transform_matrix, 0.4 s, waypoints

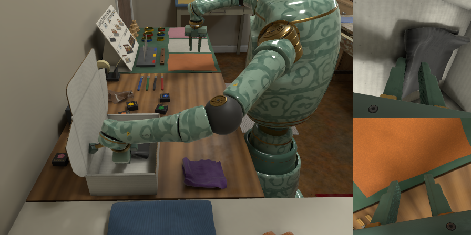R 418 -368 113, 0 -1 -100, -100 1 0, 35. L 528 408 29, 12 -56 -82, 18 -80 58, 20. Base. Camera 224 1051 648, 17 -81 -57, -98 -20 0
right matrix: -0.015 -1.000 0.002 0.418 -1.000 0.015 -0.009 -0.368 0.009 -0.002 -1.000 0.113; gripper: 0.035
left matrix: 0.977 0.177 0.123 0.528 0.215 -0.798 -0.564 0.408 -0.002 0.577 -0.817 0.029; gripper: 0.020
base: 0.000 0.000 0.000

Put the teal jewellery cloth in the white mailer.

left matrix: 0.977 0.192 0.098 0.526 0.215 -0.868 -0.448 0.418 -0.001 0.458 -0.889 0.035
base: 0.000 0.000 -0.001
